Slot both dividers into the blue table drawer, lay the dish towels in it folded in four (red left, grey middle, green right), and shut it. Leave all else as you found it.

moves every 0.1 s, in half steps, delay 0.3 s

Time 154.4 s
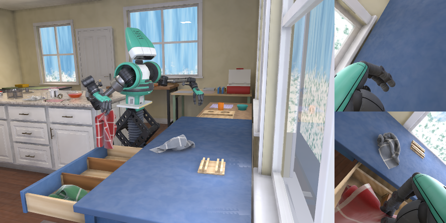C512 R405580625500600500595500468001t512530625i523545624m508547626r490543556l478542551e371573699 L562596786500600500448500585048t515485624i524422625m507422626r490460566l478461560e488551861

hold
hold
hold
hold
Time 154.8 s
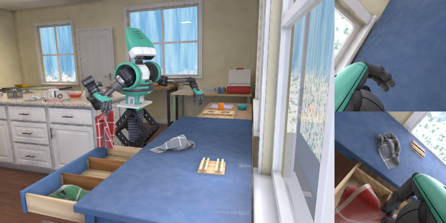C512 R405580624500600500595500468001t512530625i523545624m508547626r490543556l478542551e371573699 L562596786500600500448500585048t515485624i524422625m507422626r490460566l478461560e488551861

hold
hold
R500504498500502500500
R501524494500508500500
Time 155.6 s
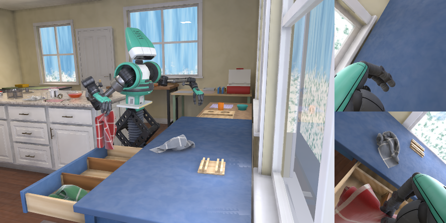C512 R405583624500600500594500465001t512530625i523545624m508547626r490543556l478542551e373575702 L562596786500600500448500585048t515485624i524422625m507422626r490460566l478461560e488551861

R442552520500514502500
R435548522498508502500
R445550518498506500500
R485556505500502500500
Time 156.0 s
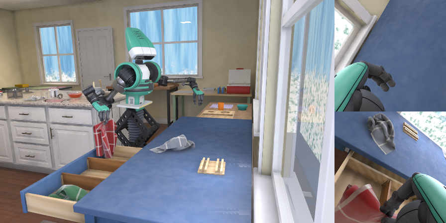C512 R399597625500600501585500448001t512530625i523545624m508547626r490543556l478542551e381579712 L563596786500600500448500585048t515485624i524422625m507422626r490460566l478461560e488551861

R527560490500496502500
R554556479498492502500
R565552478498490500500
R565552478497490495500e509512490
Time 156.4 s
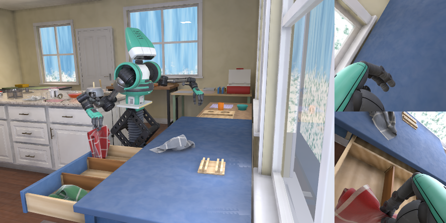C512 R391607628500600500584500445001t512530625i523545624m508547626r490543556l478542551e384580716 L562596786500600500448500585048t515485624i524422625m507422626r490460566l478461560e488551861

R562554479495490493500e491496494
R560556481494488492500e475484492
R560556481494488492500e468480487
R556556480494490490500e470484479
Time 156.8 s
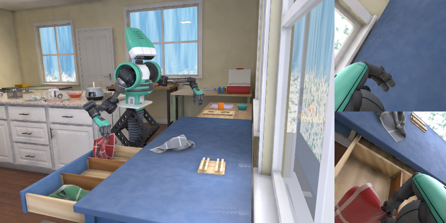C512 R404619624501600499587498451001t512530625i523545624m508547626r490543556l478542551e387584714 L563596786500600500448500585048t515485624i524422625m507422626r490460566l478461560e488551861

R552554481494492490500e475488474
R547552484494492492500e478488472
R542548485494494492500e478488470
R540546487494494492500e481490467
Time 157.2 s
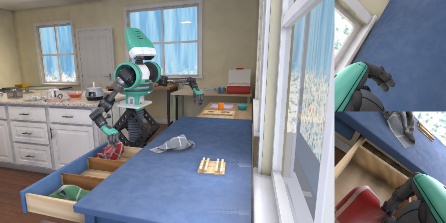C512 R417631619507600495591491459001t512530625i523545624m508548626r490543556l478542551e382581711 L562596786500600500448500585048t515485624i524422625m507422626r490460566l478461560e488551861

R540548488495494493500e494504470
R540548487495496493500e514520476
R538546486494496492500
R533540489495496493500
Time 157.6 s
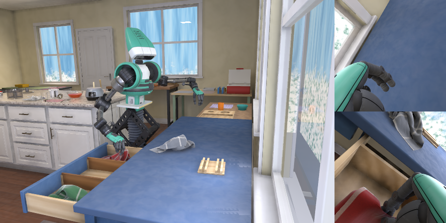C512 R427642616513599492592485464001t512530625i523545624m508548626r490543556l478542551e377578704 L562596786500600500448500585048t515485624i524422625m507422626r490460566l478461560e488551861

R527530492497496495500e511512480
R515516495e501502486
R504506499e499498496
hold
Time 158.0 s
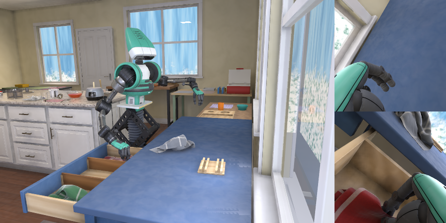C512 R435652613518598489592479468001t512530625i523545624m508548626r490543556l478542551e381583699 L562596786500600500448500585048t515485624i524422625m507422626r490460566l478461560e488551861

R500500500
Rm497489493
R502500498t504519494i499498499m498495495r500499502l500499501e495498497
R503500497498500498500t503509498i501509501m499506498r500499504l501498503e491494494
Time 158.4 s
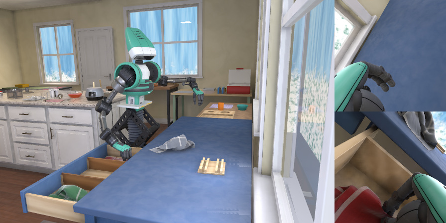C512 R437654613519597488593478469001t512530625i523545624m508548626r490543556l478542551e381583698 L562596786500600500448500585048t515485624i524422625m507422626r490460566l478461560e488551861

R503500497t503501499i502517502m500513499r500498508l501498505e490492491
R505500497t503499500i500515501m499513500r500499505e490490491
R509500498i499513500m499510500e490492490
R513498495498500498500t500498501i499505500m500504501r500500502l500500502e492494488
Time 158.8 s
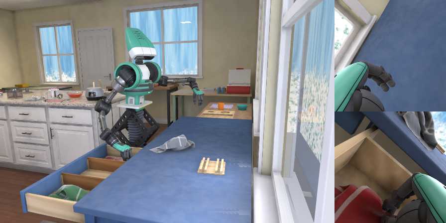C512 R438654612520597488592477469003t513533624i524549625m507552625r490541558l478540553e380583697 L562596786500600500448500585048t515485624i524422625m507422626r490460566l478461560e488551861

R520498494499500496500i500501500r500499503e497498487
R522496493499500496500m500499500r500500502l500500502e497498485
R520480494499500496500r500500502l500500502e494494490
R513460495
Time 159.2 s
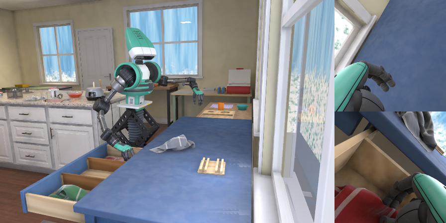C512 R440654612521597487592476469018t515531624i524564625m506564625r490540563l478539557e378581694 L562596786500600500448500585048t515485624i524422625m507422626r490460566l478461560e488551861

R502432498502500500500
R493410503505498503500
R486396507506498508500
R479394510508500512500e461450499
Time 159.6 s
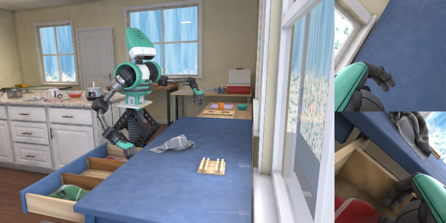C512 R444648611523596487592474469017t515531625i524563626m506563625r490540566l478539559e377580692 L562596786500600500448500585048t515485624i524422625m507422626r490460566l478461560e488551861

R475396509509500514500e466452496
R478404507509498514500e472456489
R484426507508498512500e485476493
R489450504506500508500e500500500
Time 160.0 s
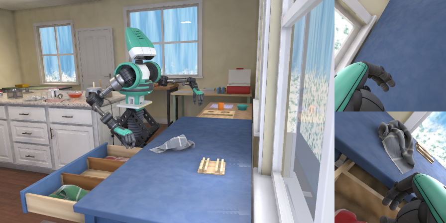C512 R439623612515599492593483469017t515531625i524563626m506563625r490540566l478539559e367567692 L562596786500600500448500585048t515485624i524422625m507422626r490460566l478461560e488551861

R494474501e504508501
hold
hold
hold
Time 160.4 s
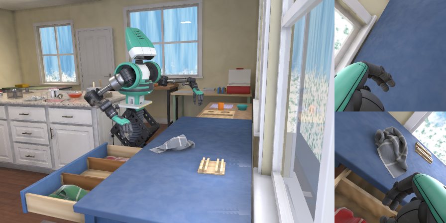C512 R436612613509600496594490469017t515531625i524563626m506563625r490540566l478539559e365564691 L562596786500600500448500585048t515485624i524422625m507422626r490460566l478461560e488551861

R516492493500486502500t500497500i500502500m500502500e510514476
R534486485500474502500t500492500i500508500m500508500e520528449
R546482478500468502500t500487500i500513500m500513500e528532430
R550482479501464504500t500487500i500513500m500513500e532528423
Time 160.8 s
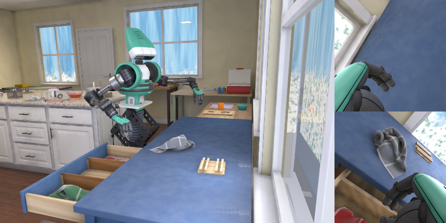C512 R437611613509600497596491472017t515531625i524563626m506563625r490540566l478539559e366566690 L562596786500600500448500585048t515485624i524422625m507422626r490460566l478461560e488551861

R550478479501462504500e529512418
R550480479502464502500
R550482479502464502500
R550486479500464502500
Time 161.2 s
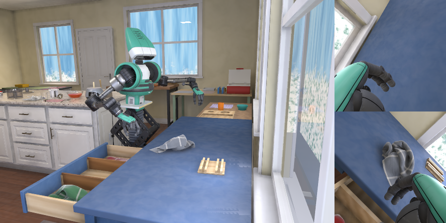C512 R446607609507600499600493494043t515518625i524576626m506576625r490540566l478539559e371571678 L562596786500600500448500585048t515485624i524422625m507422626r490460566l478461560e488551861

R550490480500464502500
R550496480500464502500
R548502480500462502500
R545508482500464502500
